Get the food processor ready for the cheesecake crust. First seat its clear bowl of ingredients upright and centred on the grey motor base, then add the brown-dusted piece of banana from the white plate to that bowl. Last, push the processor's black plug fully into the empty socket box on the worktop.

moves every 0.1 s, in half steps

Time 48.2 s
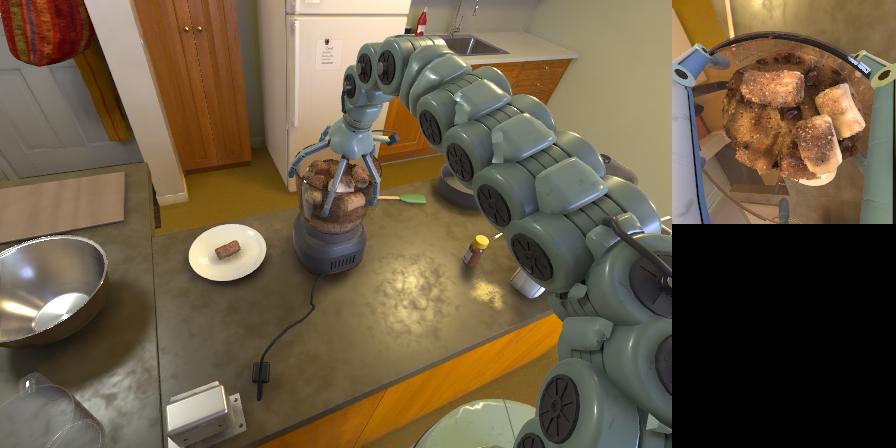C545 R512625412489595529424510436182t500394682i598468684m560583684r435589681l391464680e542543342

Rt499535509i446515508m468458508r531452511
Rt499535509i446515508m468458508r531451511l561519512
Rt499535509i446515508m468458508r531451511l561519512
Rt499535509i446515508m468458508r531451511l561519512
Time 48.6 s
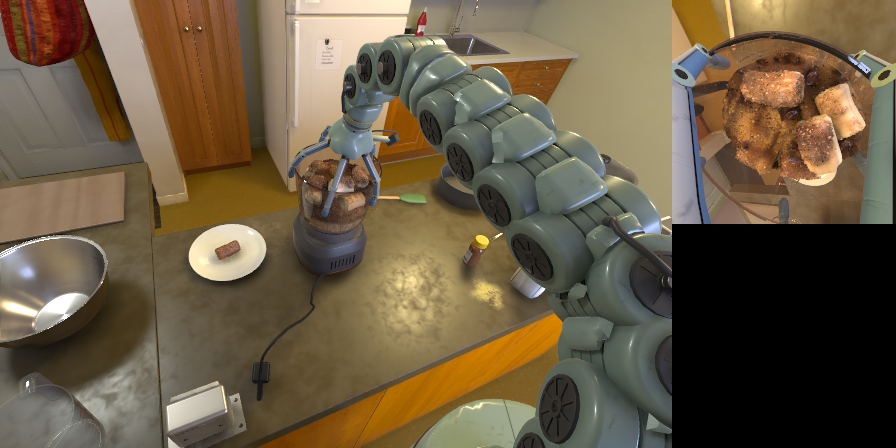C545 R512625412488595529424510436182t500394682i598468684m560583684r435589681l391464680e542543342

Rt499535509i446515508m468458508r531451511l561519512
Rt499535509i446514508m468458508r531451511l561519512
Rt499535509i446514508m468458508r531451511l561519512
R501490496t499535509i446514508m468458508r531451511l561519512
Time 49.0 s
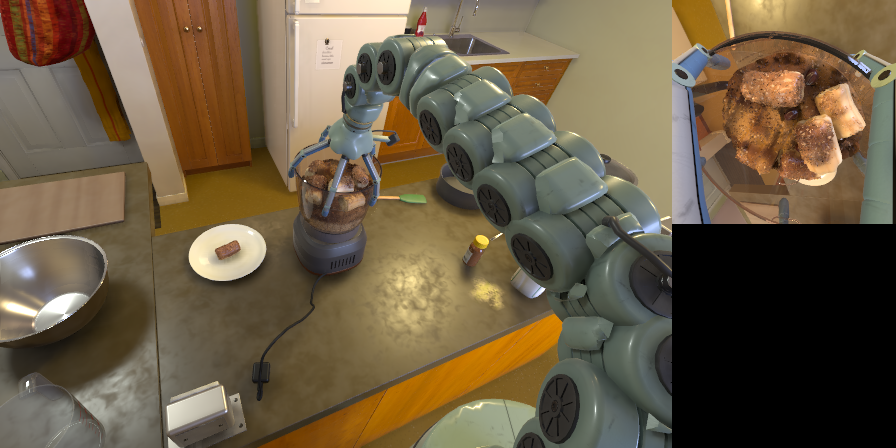C545 R512625412488595529424510436182t500394682i598468684m560583684r435589681l391464680e542543342

R501500498t499524507i462510508m477471508r521466511l542513512
Rt500507503i489503504m494492504r506490505l512504505
Rt500499500i501500500m500500501r500500501l499500500
Rt500499499i501500499m501501500r500501500l499500499
